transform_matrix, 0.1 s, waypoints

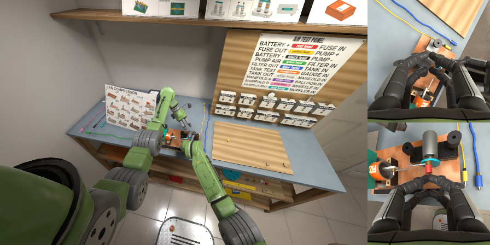R 543 96 65, 55 22 -81, 3 -97 -25, 0, tips 18 -5 144, 18 5 144, -18 5 144, -18 -5 144. L 652 119 129, -2 -47 -88, -85 -46 26, 0, tips 18 7 146, 18 -7 147, -18 -8 147, -18 8 146. Base. Camera 113 19 771, 65 15 -74, 23 -97 0
right matrix: 0.837 0.031 0.546 0.543 -0.110 -0.969 0.223 0.096 0.536 -0.247 -0.807 0.065; gripper: 0.000; thumb: 0.018 -0.005 0.144; index: 0.018 0.005 0.144; middle: -0.018 0.005 0.144; ring: -0.018 -0.005 0.144
left matrix: 0.523 -0.852 -0.015 0.652 -0.757 -0.456 -0.469 0.119 0.393 0.257 -0.883 0.129; gripper: 0.000; thumb: 0.018 0.007 0.146; index: 0.018 -0.007 0.147; middle: -0.018 -0.008 0.147; ring: -0.018 0.008 0.146
base: 0.000 0.000 0.000

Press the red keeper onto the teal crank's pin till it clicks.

right matrix: 0.837 0.032 0.547 0.543 -0.109 -0.969 0.223 0.096 0.537 -0.246 -0.807 0.065; thumb: 0.018 -0.003 0.142; index: 0.018 0.000 0.141; middle: -0.018 -0.001 0.141; ring: -0.018 0.001 0.141
left matrix: 0.754 -0.655 0.042 0.664 -0.567 -0.683 -0.460 0.112 0.330 0.324 -0.887 0.124; thumb: 0.018 -0.013 0.135; index: 0.018 0.022 0.129; middle: -0.018 0.020 0.130; ring: -0.018 -0.020 0.129
